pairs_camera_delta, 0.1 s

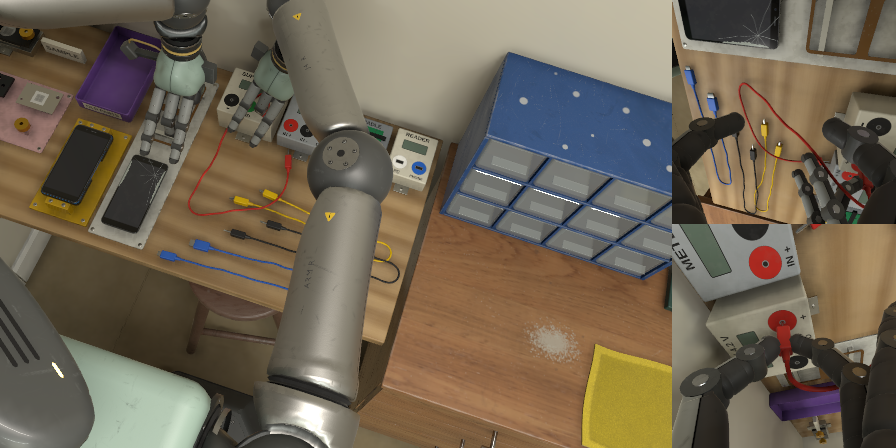R -122 -222 1186, -31 28 91, -48 78 -41, 5, tips 0 -11 143, 23 84 143, 0 11 146, -23 84 143. L -253 -183 1108, -15 55 82, 28 -77 57, 60, tips 0 39 137, 23 -102 129, 0 -38 138, -23 -96 135. Base. Camera 1126, 9 -37 -92

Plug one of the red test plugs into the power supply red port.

R: position x=+1 y=+3 z=+5 grip=-5 thumb thumb_x=+0 thumb_y=+25 thumb_z=-14 index index_x=+0 index_y=+5 index_z=-4 middle middle_x=+0 middle_y=-41 middle_z=-28 ring ring_x=+0 ring_y=+5 ring_z=-4 | L: position x=+0 y=+0 z=+0 grip=+1 thumb thumb_x=+0 thumb_y=+1 thumb_z=+1 index index_x=+0 index_y=+0 index_z=+0 middle middle_x=+0 middle_y=+0 middle_z=+0 ring ring_x=+0 ring_y=-4 ring_z=-4 | base forward=+0 left=+0 turn_left=+0.0
